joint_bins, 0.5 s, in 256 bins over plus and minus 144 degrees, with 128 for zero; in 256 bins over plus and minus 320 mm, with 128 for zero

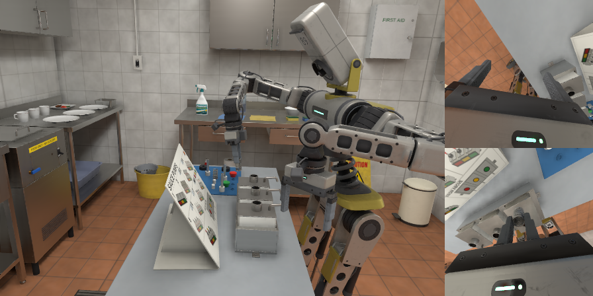R joints 108 39 -112 112 -71 74 95, 371 -125 211, -14 7 -99, -47 -89 0, 23. L joints 124 93 -118 126 -88 95 66, 309 380 233, 1 0 -100, 55 -84 0, 110. Torso joints 465. Base. Camera 629 1033 607, -16 -94 -29, -99 16 2

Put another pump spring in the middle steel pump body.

125 111 133 122 131 125 138 42 128 128 128 128 128 128 128 255 128 128 128 128
